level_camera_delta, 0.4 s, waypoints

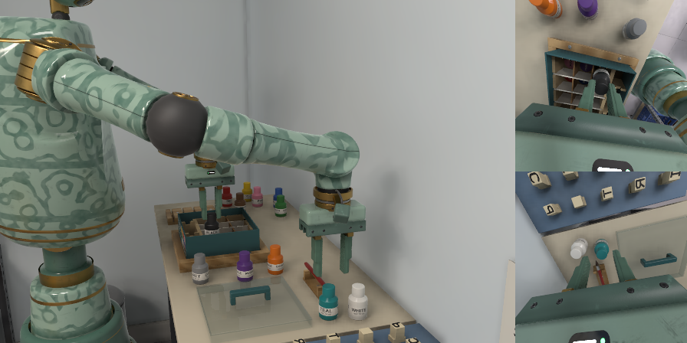R 129 392 837, -1 100 -1, -97 -1 -25, 42. L -118 378 1115, 0 100 0, -97 0 -25, 22. Base. Camera 1299, 0 24 97, 100 2 0

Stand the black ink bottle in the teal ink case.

L500539501500500500495 B500500500
